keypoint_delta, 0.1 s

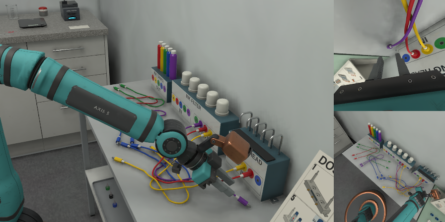R 187 642 775, 74 67 -5, 16 -11 98, 32. Camera 710, 1 46 89, 100 -2 0

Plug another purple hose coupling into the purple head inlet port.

R531528494505499514497499515
